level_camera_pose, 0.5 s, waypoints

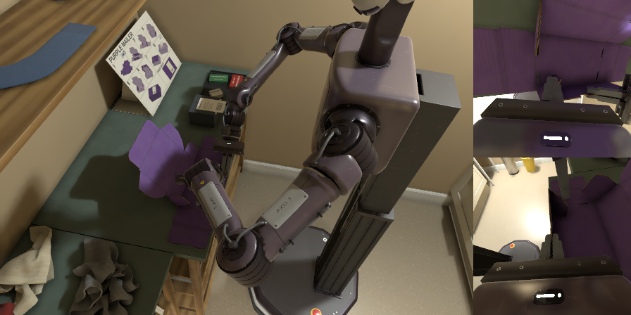R -5 968 776, -13 63 -76, -98 3 19, 3. L -67 959 669, -9 93 36, 22 -33 92, 0. Base. Camera 1823, 3 75 66, 100 -4 0
R499742444487563424402503519003 L483740417491593536522467592000 B500500500

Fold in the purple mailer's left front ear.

R498742444487564424402504520000 L467727415474596506521499598030
